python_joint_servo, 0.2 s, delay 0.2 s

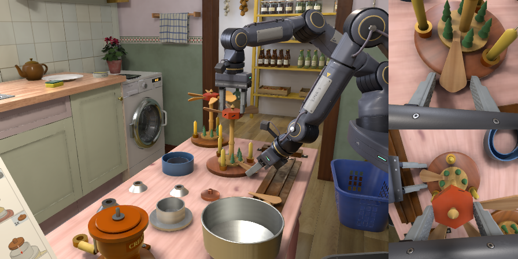R joints -12 58 10 47 -28 84 -33, 628 -90 215, 0 -1 -100, 83 -56 1, 59. L joints -26 63 -20 100 -50 -22 28, 564 -17 22, 49 -47 -74, -67 -74 3, 52. Torso joints 512. Base. Camera 831 951 482, -7 -95 -31, -100 7 -1
right.servo_j([-0.211, 1.005, 0.175, 0.812, -0.494, 1.465, -0.581])
right.gripper.move(0.059)
left.servo_j([-0.450, 1.102, -0.344, 1.741, -0.875, -0.392, 0.485])
left.gripper.move(0.052)
torso.move(0.512)
base.move(0.000, 0.000, 0.000)

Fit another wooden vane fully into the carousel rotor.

right.gripper.move(0.050)
left.servo_j([-0.450, 1.099, -0.345, 1.746, -0.875, -0.393, 0.484])
left.gripper.move(0.001)
